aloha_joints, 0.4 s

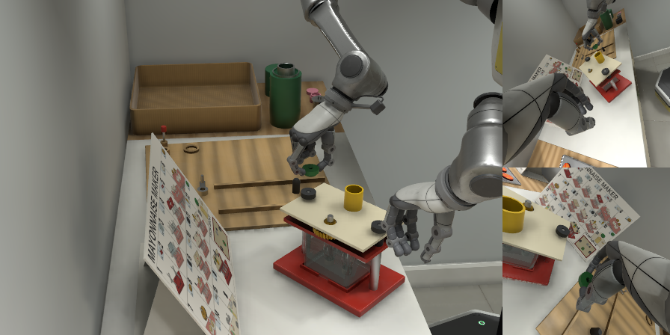R joints 82 50 -102 124 32 -71 108, 600 -87 142, 2 -1 -100, 100 4 2, 17, tips 16 28 122, 17 74 123, 7 48 68, -11 47 60. L joints 49 64 -28 90 104 -83 -47, 654 359 247, 0 0 -100, -22 98 0, 14, tips 16 -35 134, 25 -66 135, 6 -66 135, -11 -66 131. Torso joints 821. Base. Camera 1282 1121 925, -36 -80 -49, -91 41 0
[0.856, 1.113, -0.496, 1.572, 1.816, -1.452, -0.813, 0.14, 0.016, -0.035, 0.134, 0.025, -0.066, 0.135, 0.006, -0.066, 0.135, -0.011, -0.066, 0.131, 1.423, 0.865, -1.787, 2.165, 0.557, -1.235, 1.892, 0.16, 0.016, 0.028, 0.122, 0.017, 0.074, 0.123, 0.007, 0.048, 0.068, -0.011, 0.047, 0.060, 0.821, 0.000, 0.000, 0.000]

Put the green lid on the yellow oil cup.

[0.854, 1.114, -0.495, 1.574, 1.816, -1.451, -0.813, 0.14, 0.016, -0.036, 0.134, 0.025, -0.066, 0.135, 0.006, -0.066, 0.135, -0.011, -0.066, 0.131, 1.550, 0.725, -1.729, 2.117, 0.695, -1.195, 1.783, 0.01, 0.016, 0.041, 0.119, 0.019, 0.062, 0.118, 0.007, 0.048, 0.068, -0.011, 0.046, 0.060, 0.821, 0.000, 0.000, 0.000]
